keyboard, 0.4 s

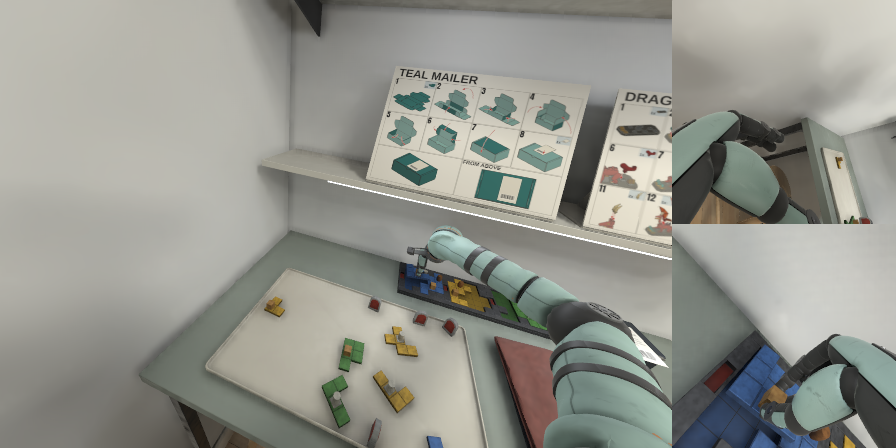R 340 473 582, -1 100 -3, 29 3 96, 4, tips 13 29 104, 14 52 105, 5 38 53. L -279 411 -208, 60 -15 78, 65 -47 -59, 81, tips 13 10 103, 18 -89 104, 3 -90 105. Base. Head -33 18. Camera 526, 6 49 87, 99 -12 0

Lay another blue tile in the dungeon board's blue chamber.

R> d2 f5 x4
